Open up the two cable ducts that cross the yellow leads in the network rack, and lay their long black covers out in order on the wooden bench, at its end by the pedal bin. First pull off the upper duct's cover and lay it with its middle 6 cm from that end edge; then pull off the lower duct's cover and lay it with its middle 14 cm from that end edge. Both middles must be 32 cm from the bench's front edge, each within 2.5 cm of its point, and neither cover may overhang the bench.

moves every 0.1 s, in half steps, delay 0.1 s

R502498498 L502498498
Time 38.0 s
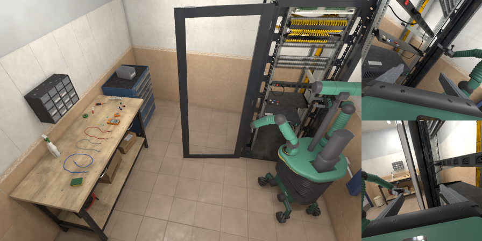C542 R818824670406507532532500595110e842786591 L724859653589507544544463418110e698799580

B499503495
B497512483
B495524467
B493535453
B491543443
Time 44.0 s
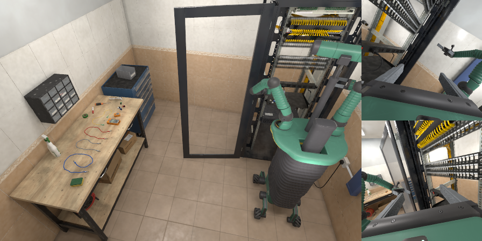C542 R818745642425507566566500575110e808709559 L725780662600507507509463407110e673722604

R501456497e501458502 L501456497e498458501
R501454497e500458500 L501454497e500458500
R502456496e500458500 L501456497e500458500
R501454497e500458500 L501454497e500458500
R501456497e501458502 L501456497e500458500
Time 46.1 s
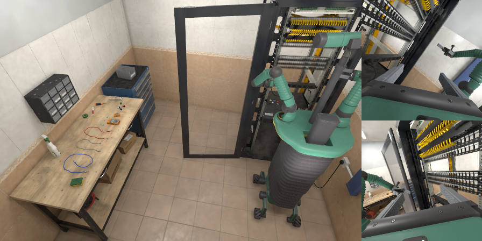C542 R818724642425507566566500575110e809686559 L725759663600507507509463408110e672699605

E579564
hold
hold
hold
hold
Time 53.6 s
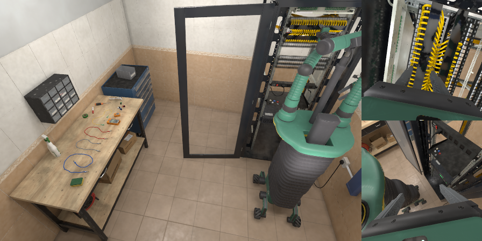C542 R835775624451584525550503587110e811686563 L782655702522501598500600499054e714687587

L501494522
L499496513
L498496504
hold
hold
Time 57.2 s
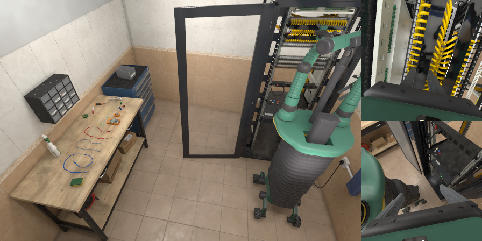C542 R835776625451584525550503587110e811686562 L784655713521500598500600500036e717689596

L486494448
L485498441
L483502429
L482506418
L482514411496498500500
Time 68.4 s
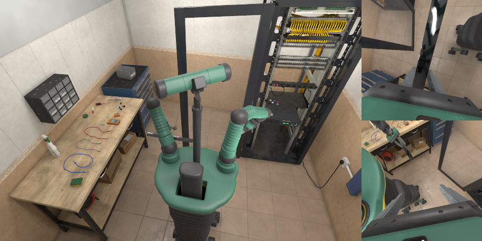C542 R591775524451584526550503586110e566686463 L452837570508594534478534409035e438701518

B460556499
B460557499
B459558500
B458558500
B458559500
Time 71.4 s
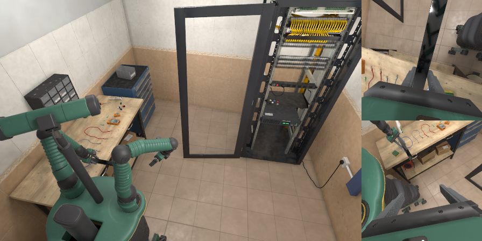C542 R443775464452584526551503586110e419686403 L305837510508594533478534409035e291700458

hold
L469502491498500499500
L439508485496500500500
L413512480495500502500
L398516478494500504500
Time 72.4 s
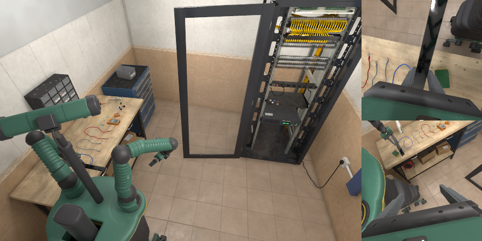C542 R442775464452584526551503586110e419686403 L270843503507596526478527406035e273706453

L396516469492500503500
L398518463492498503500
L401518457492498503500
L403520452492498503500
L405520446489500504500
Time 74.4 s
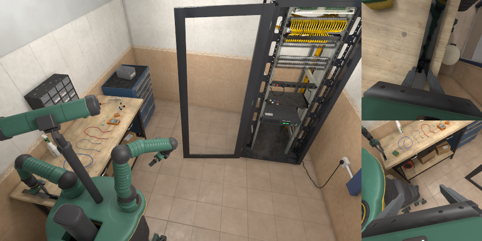C542 R442775464452584526551503586110e419686403 L200879457501600500480500402035e241746442

L503498499
hold
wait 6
L503498499
L503502499
L501506498
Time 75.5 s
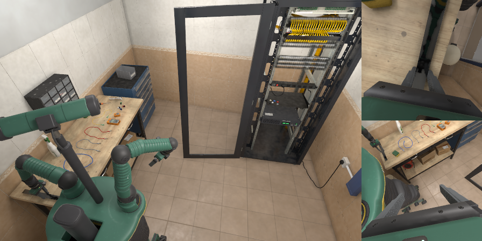C542 R442775464452584526551503586110e419686403 L201880457501600500480500402035e241747442

L501508498
L503508497
L501506498
L501506498
L501496498
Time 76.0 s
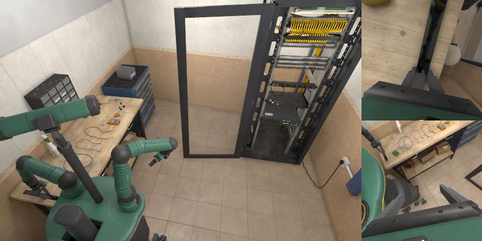C542 R442775464452584526551503586110e419686403 L201883457501600500480500402035e241749442

hold
hold
hold
hold
hold
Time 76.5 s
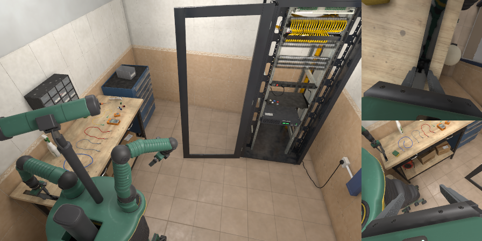C542 R442775464452584526551503586110e419686403 L200883457501600500480500402035e241749442

L503496499500500500517
hold
hold
hold
hold
L502476496
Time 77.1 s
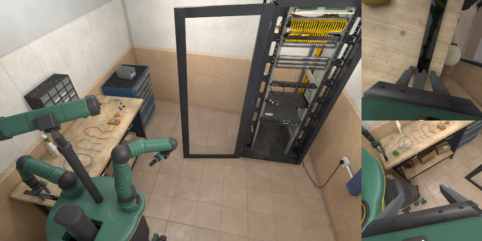C542 R442775464452584526551503586110e419686403 L201883457501600500480500402052e241749443

L503448497
L506420502
L511404509502500501500
L528408527504502500500
L546424550507502499500
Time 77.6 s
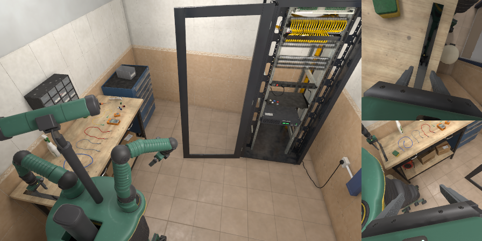C542 R442775464452584526551503586110e419686403 L202866459500600501480501402052e244736442

L560446569508502497500
L565462578508500497500
L570472580510502498500
L574474577512502497500
L577474570511502496500
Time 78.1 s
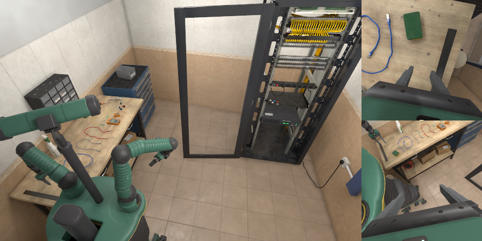C542 R442775464452584526551503586110e419686403 L219854478501600509478509403052e254722447

L581474565510500498500
L588474558510500498500
L593474551510502498500
L596474545510502498500
L598476540510500498500
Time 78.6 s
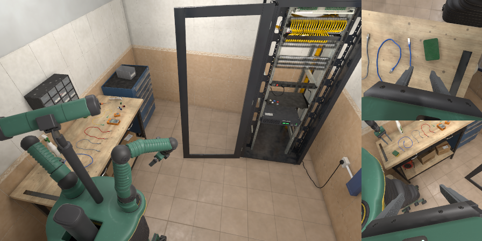C542 R442775464452584526551503586110e419686403 L241848494503598518477518404052e263714451

L601476533510500498500
L601478528508500497500
L603478524508500497500
L606478522508500497500
L605478519508500497500
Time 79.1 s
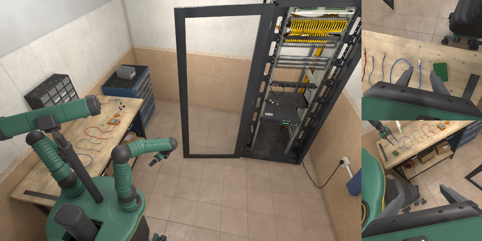C542 R442775464452584526551503586110e419686403 L268843503505597525478525406052e274707454

L605478519507502499500
L602478520507502499500
L601480519508500497500
L585482515508500497500
L563486510
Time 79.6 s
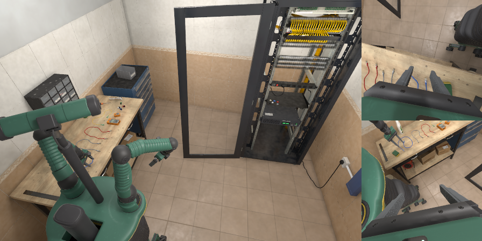C542 R442775464452584526551503586110e419686403 L296838508507595531478532408052e286702456

L541490507503500499500
L524492504503500499500
L511494500
L503498499
hold
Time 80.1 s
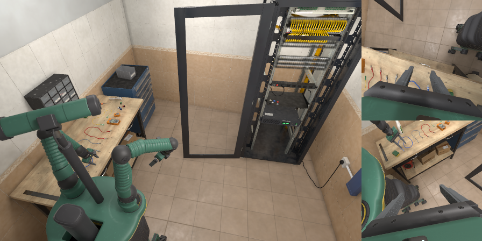C542 R443775464452584526551503586110e419686403 L304837510507594533478534408052e291700458

hold
hold
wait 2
L497498497
hold
hold
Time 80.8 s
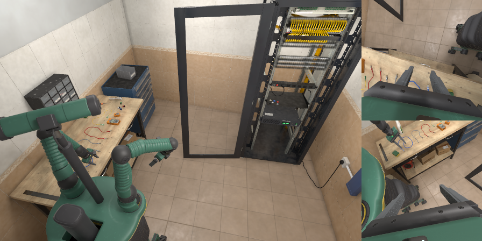C542 R442775464452584526551503586110e419686403 L304837510507594533478534409052e291700458

hold
B501498500
B503495500
B506490500
B510486500
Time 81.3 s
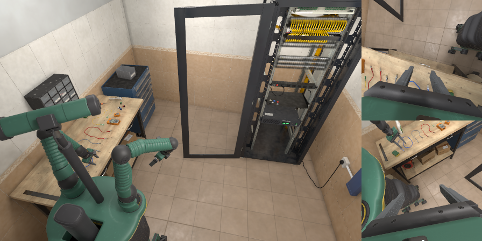C542 R443775464452584526551503586110e420686403 L304837510508594533478534409052e291700458

B513481501
B515476501
B518472500
B521468500
B523465501
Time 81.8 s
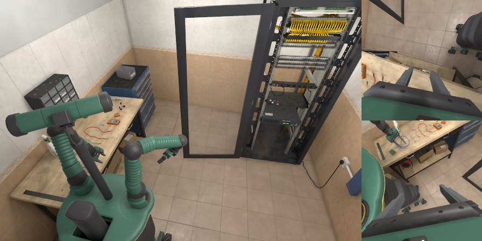C542 R460775470452584526551503586110e437687410 L321837516507594533479534409052e309700464

B525461501
B528458501
B530454501
B532451501
B534449501
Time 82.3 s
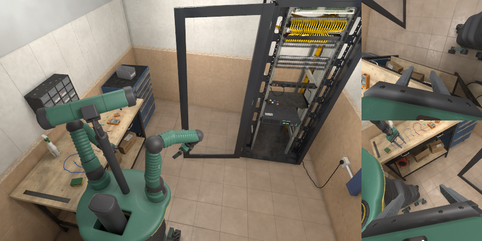C542 R484775479452584526550503586110e458686417 L345837525507594533479534408052e329700472

B535447500
B536444500
B537442501
B538441502
B539441501
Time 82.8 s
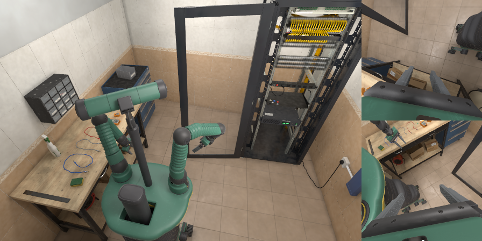C542 R518775492452584525550503587110e492686430 L379837537507594533479534408052e363700484

B540440501
B540439501
B539439501
B539440501
B539441501
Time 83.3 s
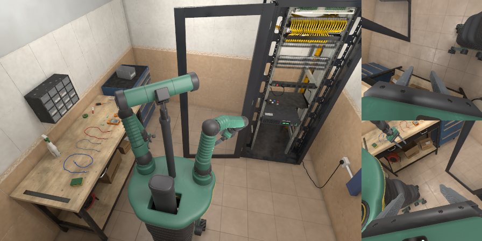C542 R556775507451584525550503587110e529686444 L417837551507594533480534408052e400700497

B538442501
B537444501
B536446501
B534447501
B532449501
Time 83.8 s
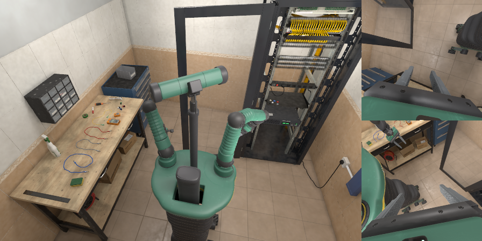C542 R592775521451584525549503587110e565686458 L452837564507594533480534408052e436700511

B531453501
B529456500
B527459500
B525462501
B522466501
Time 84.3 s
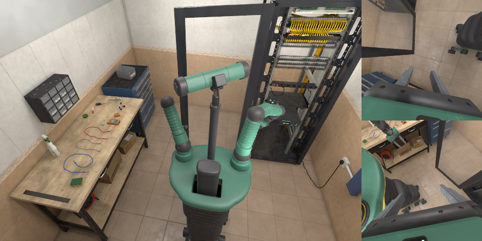C542 R620775531451584525549503587110e594686469 L480837575506594533480534408052e465700521

B519471501
B517475500
B514479500
B511483500
B508488500
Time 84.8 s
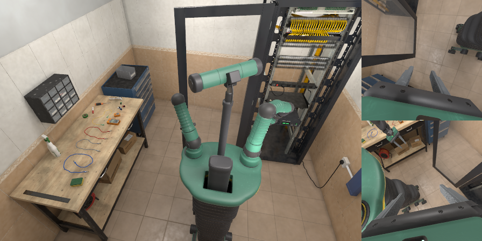C542 R636775538451584525549503587110e611686475 L496837581506594533480534408052e482701528

B505492500
hold
B502497500
B504494501
B507489501
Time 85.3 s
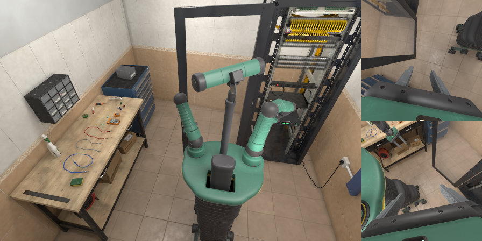C542 R639775539451584525549503587110e616686477 L499837582507594534480534408052e487701530

B510485500
B513480500
B516475501
B519471501
B521468500
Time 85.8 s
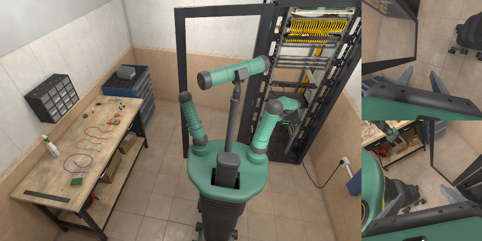C542 R650775544451584525549503587110e627686482 L510837587507594533481534408052e498700534

B524464500
B527460501
B529457501
B530454501
B532451501
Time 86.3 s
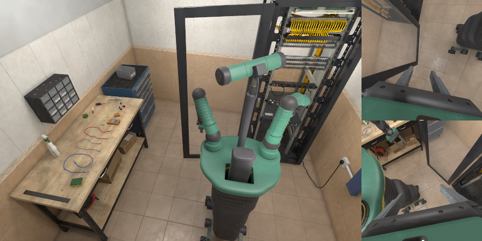C542 R674775554451584525549503587110e650686491 L535837596507594534481534408052e521700543

B534448501
B536446501
B537444502
B538442502
B539441501
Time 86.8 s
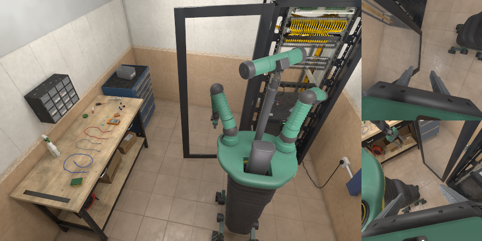C542 R708775567451584524548503588110e683686504 L568837609506594534481534408052e553700555

B540441501
B540440501
B540439501
B540440501
B539441501
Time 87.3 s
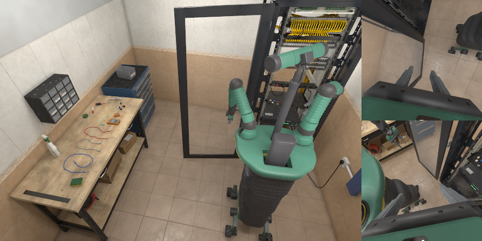C542 R745775583451584524548503588110e720686519 L604837624506594534482534408052e590700570

B539441501
B538442502
B537444502
B536446501
B534449501
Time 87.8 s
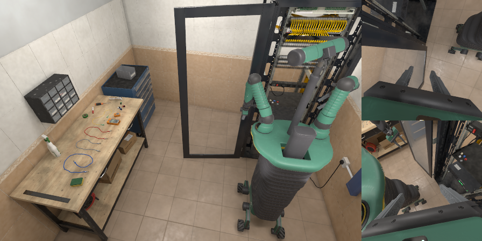C542 R781775598451584524547503588110e756686534 L640837638506594534482534408052e625700584

B532451501
B530454501
B529457501
B526461501
B524464500
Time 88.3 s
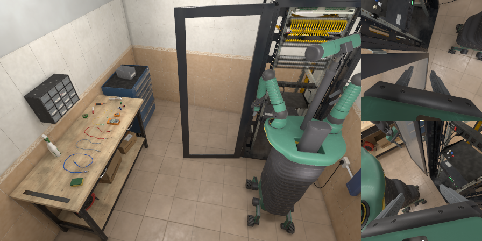C542 R810775610450584524547503588110e785686547 L669837650505594534482534408052e655700596

B521468500
B519472501
B516476501
B513480500
B510485500
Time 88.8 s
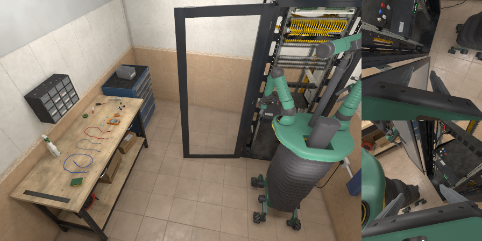C542 R828775618450584523547503588110e806686556 L687837658505594534483534408052e676701605

B507490500
B504494500
hold
hold
hold
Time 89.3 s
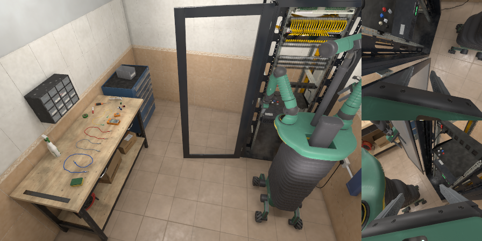C542 R831775620450584523547503588110e810686557 L690837659505594534483534408052e679701607

hold
hold
hold
L530482503504500500500
L558468508507500499500
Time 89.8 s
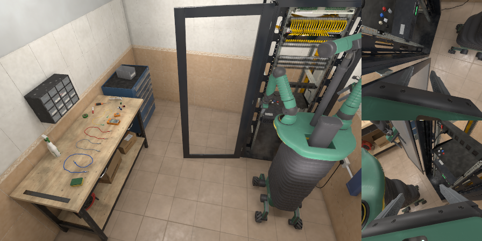C542 R831775620451584523547503588110e810686557 L690837659506594534483534408052e679700607

L579456516510500498500
L592450520511500496500
L600448519512500497500
L603450512512500499500
L604452506512500499500
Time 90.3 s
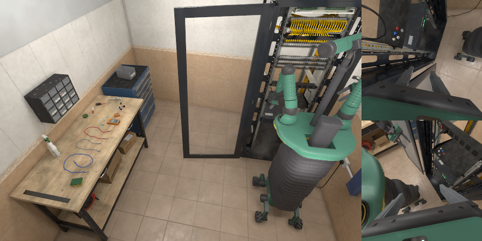C542 R831775620451584523547503588110e810686557 L713825664507590543483543411052e693694602

L603450499512502497500
L599446493513502495500
L596440489513502495500
L589430485515502496500
L582422486516502494500
